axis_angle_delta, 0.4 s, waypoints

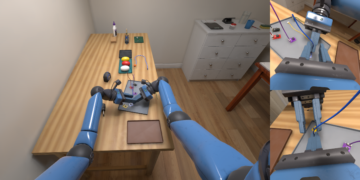R 648 -106 40, -11 84 -52, 99 13 1, 1. L 642 -93 77, 9 -85 -51, -98 -16 9, 30. Camera 110 -15 707, 69 -13 -72, -18 -98 0

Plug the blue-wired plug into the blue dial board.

right position: 0.0 0.0 0.0; gripper: 0.0
left position: 0.1 1.3 0.1; rotation: 0.13 -0.99 0.00 1.6
